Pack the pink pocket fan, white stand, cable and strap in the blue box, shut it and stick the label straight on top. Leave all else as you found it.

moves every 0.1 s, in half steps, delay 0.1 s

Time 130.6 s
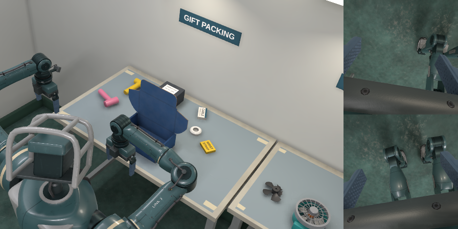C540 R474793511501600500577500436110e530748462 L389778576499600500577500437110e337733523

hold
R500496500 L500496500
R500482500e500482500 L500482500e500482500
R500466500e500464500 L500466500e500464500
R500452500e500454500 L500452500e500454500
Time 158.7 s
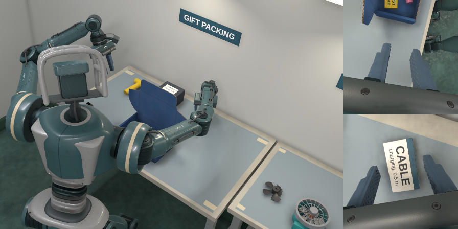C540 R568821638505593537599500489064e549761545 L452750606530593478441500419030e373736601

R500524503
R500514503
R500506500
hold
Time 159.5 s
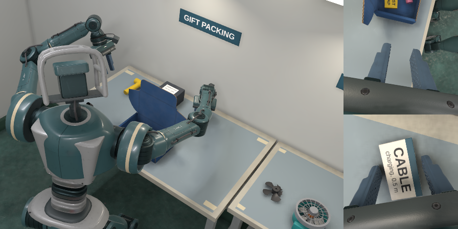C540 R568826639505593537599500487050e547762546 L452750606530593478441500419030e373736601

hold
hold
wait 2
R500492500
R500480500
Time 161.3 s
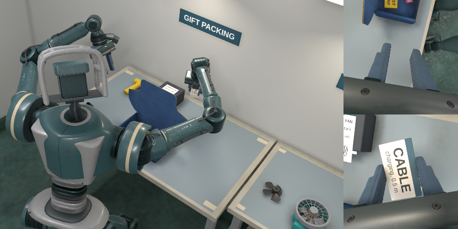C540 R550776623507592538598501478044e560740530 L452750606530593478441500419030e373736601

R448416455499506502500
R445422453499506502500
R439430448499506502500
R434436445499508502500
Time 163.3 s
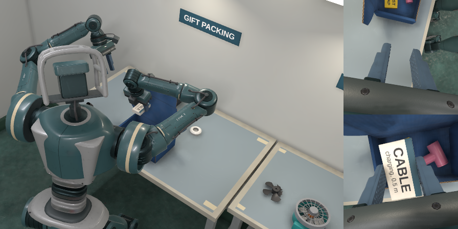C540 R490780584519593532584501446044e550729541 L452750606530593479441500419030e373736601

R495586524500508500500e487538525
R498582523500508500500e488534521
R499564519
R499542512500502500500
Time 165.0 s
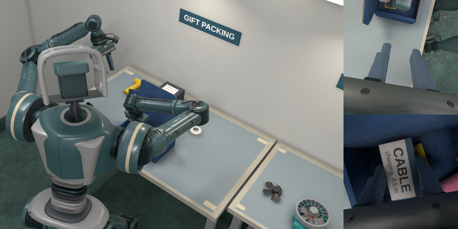C540 R491819593522593531581500442044e547750548 L452750606530593479441500419030e373736601

R500516500
R500506500
R500502500500502500510
R500500500500502500509
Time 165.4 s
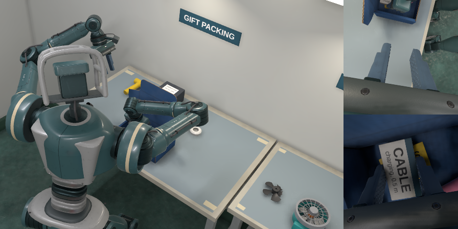C540 R491821594522593531581500442044e546751549 L452750606530593479441500419030e373736601

R500498500500500500500
hold
R500498500
R500490500
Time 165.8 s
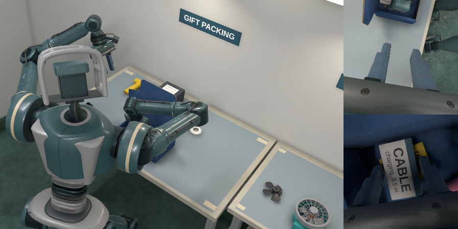C540 R491821594522593530581500441053e546751549 L452750606530593478441500419030e373736601

R500474500
R500452500
R501438498
R511430491500498500500
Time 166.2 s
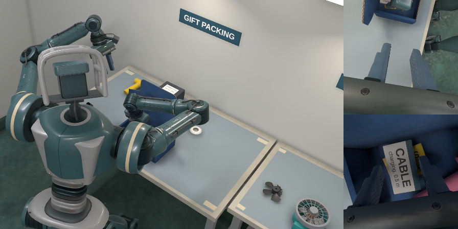C540 R491812594522593531581500441053e547747548 L452750606530593478441500419030e373736601

R526432482498498499529e523458472
R543430472497496500500e538456451
R555428461497494500500
R566430454497494500500
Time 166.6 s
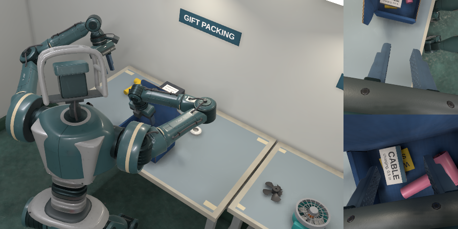C540 R500797588521593530583500444074e555739538 L452750606530593478441500419030e373736601

R570432452497494500500
R571434450497494500500
R572434451497494500500
R576436453497492500500
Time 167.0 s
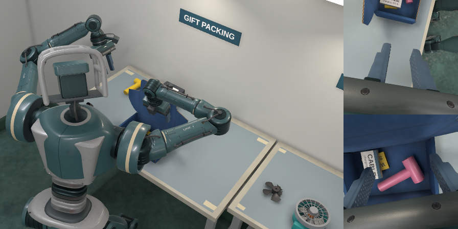C540 R514783577519594530585500448082e565736517 L452750606530593478441500419030e373736601

R582440455497492500500
R586448463496490499500
R593454474494490501500
R596470490494488501500
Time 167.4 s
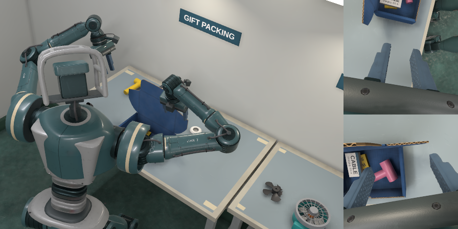C540 R533771569515595528589499454082e569739497 L452750606530593478441500419030e373736601

R595486509494486501500
R591508531494484501500e501506481
R585526546496482502500
R577544558497482500500
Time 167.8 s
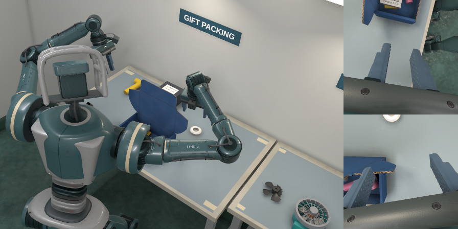C540 R552772574510596526593500464082e570741492 L452750606530593479441500419030e373736601

R566556565496482499500
R553568570496484499500
R536576570497484500500
R515586568497484500500
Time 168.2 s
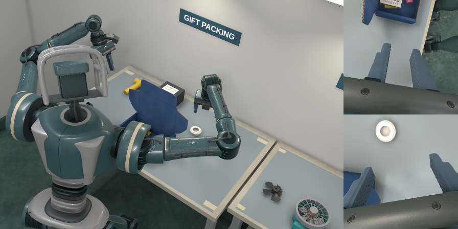C540 R563783586507597524597499475082e570742498 L452750606530593479441500419030e373736601

R498592565497486500500e492512556
R483596562499488502500e489514559
R476596554500488500500
R476596544500490500500
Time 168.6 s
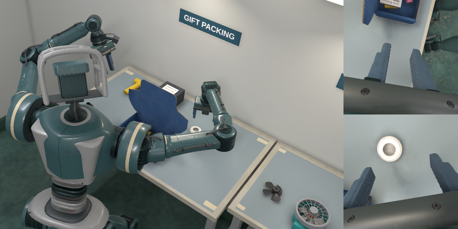C540 R562804600504597523599500485082e567746513 L452750606530593479441500419030e373736601

R480590535500492500500
R488566521
R493540510500498500500
R498518503
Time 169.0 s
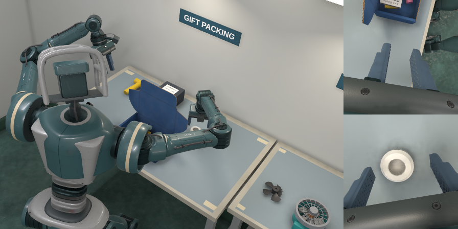C540 R560818605503597523599500489082e566750518 L452750606530593478441500419030e373736601

hold
hold
R498500499
R498502499500500500496
R496506499
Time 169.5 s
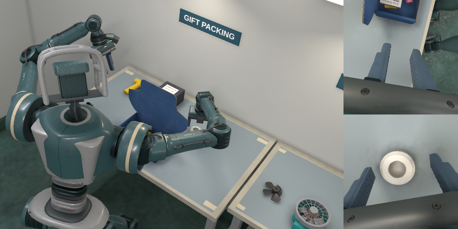C540 R560819605503597523599500489081e565751519 L452750606530593478441500419030e373736601

R492514497
R489524495
R491530496
R494526498
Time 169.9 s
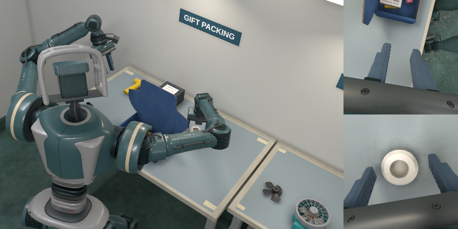C540 R558823604503597522599500489078e565753519 L452750606530593478441500419030e373736601

R497518500
R498510499
hold
hold
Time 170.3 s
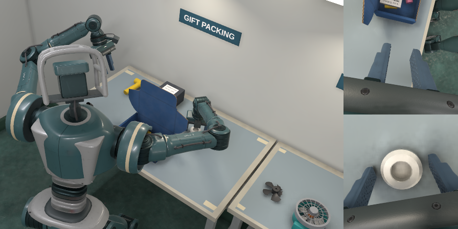C540 R557826604503597522599500490078e565754520 L452750606530593478441500419030e373736601

R502498501500500500474
hold
R500500500
hold
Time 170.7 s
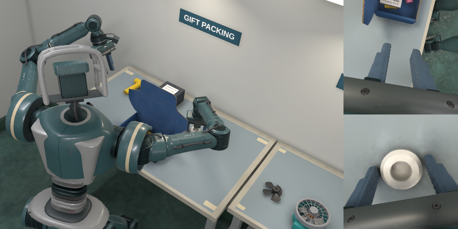C540 R557826604503597522599500490064e565754520 L452750606530593478441500419030e373736601

hold
hold
R500498500
R500492500
R500480500e502484497
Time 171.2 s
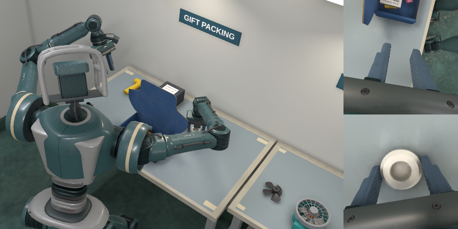C540 R557826604503597522599500490057e565754520 L452750606530593478441500419030e373736601

R501462498
R504448495
R511442478497504500500
R523444458495508504500
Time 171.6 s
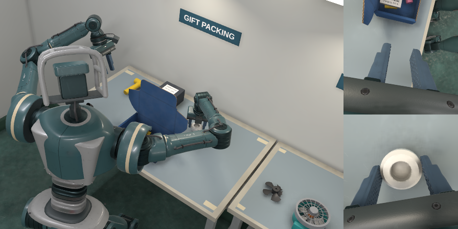C540 R558816602503598522599500488057e566750517 L452750606530593478441500419030e373736601

R534444436492510504500
R539446422492512504500
R535448414490514503500
R523450410490514503500
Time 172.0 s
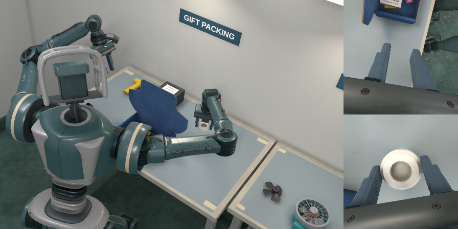C540 R566804587502599517598502479057e569747502 L452750606530593478441500419030e373736601

R497454409493516503500
R475460408493516503500
R453468412494516501500
R434476420497514500500
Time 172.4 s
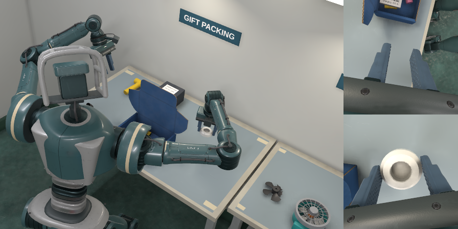C540 R561796567502599513595502468057e570747486 L452750606530593478441500419030e373736601

R421484438497514500500
R414490458498514499500
R406498484501514498500e501490516
R399504506503512500500e503482547
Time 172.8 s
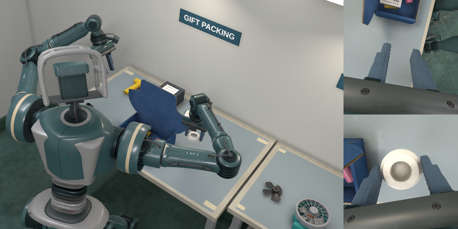C540 R544793558504599512591501458057e569747482 L452750606530593478441500419030e373736601

R400508526503512500500
R404512537501510498500
R410514543502510497500
R412514550504510498500
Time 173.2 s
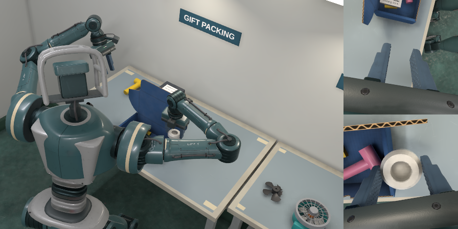C540 R525795564507599513588500452057e570744496 L452750606530593479441500419030e373736601

R417514553506510499500
R420514556506508499500e466488609
R423514555504508498500e455486606
R426516558504508498500
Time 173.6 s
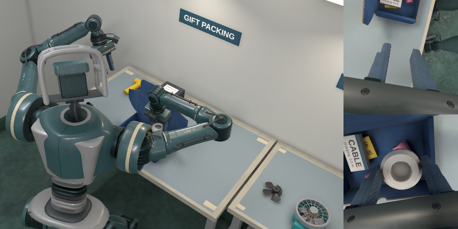C540 R508798575510598516584500446057e565742520 L452750606530593479441500419030e373736601

R429516557504506498500
R435514556504506498500
R450510543504504498500
R467508528503504500500
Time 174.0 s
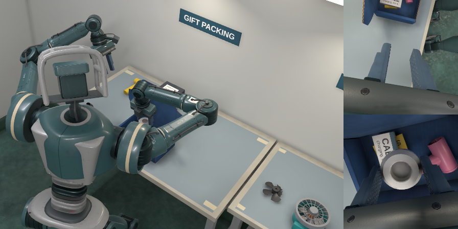C540 R494801587513598517581500442057e553741540 L452750606530593479441500419030e373736601

R485504514
hold
hold
hold
R504508505
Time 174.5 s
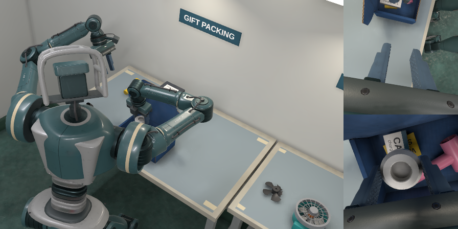C540 R491802590513597518581500441057e549742545 L452750606530593479441500419030e373736601

R509520511
R511538513
R509552511
R505558506e496522505
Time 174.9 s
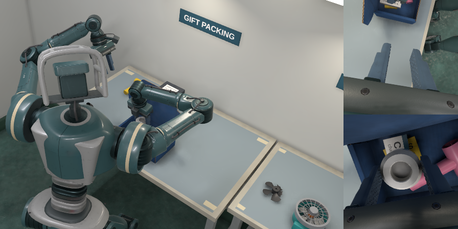C540 R492806592513597518581500441057e550744545 L452750606530593478441500419030e373736601

R500554503
R499536502
R500520500
R500506500
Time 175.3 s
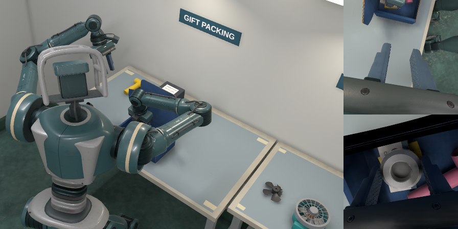C540 R493818593513597518581500441057e549749546 L452750606530593479441500419030e373736601

R500502500500500500510
R500502500500500500509
hold
hold
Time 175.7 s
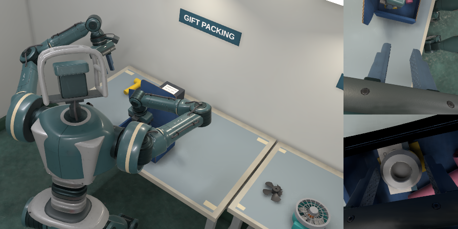C540 R493818593513597518581500441066e549749546 L452750606530593478441500419030e373736601

R500496500
R500488500
R500474500
R500454500
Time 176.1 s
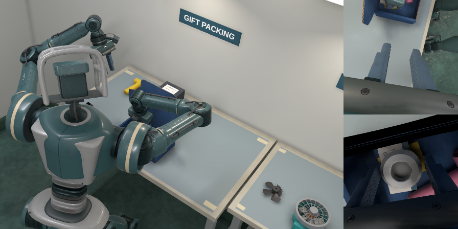C540 R493817593513597518581500441066e549748546 L452750606530593478441500419030e373736601

R501436496500498500500
R505426484501486498500
R508422469501474498500
R509426460503468500500e528460458
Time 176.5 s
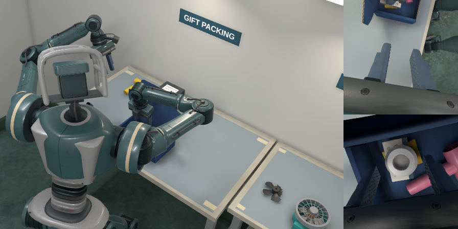C540 R493805591513597519583500445066e551743544 L452750606530593478441500419030e373736601

R512430457503464500500e531462451
R514436456504462498500
R522440456504462498500
R534446460503462500500
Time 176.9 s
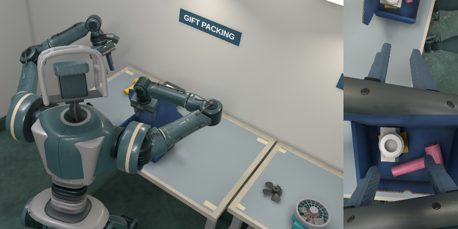C540 R495790582508597524595501468066e557736533 L452750606530593478441500419030e373736601

R545448466503462500500
R553454467503462500500
R561456470503462500500
R570460474503462500500
